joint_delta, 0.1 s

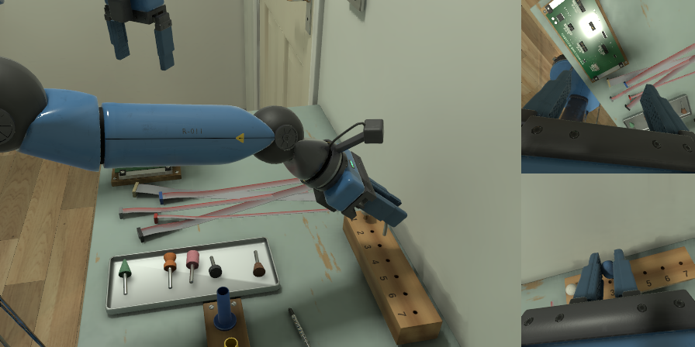R joints 33 8 71 -24 -30 -149, 525 -561 118, 52 -59 -62, -75 -67 0, 18. L joints -33 26 82 0 -106 -139, 509 -60 235, 2 -1 -100, 15 -99 1, 94. Torso joints 845. Base. Camera -34 -754 596, 63 50 -59, 61 -79 0

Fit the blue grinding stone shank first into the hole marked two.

R470512466500525501482 B500500500
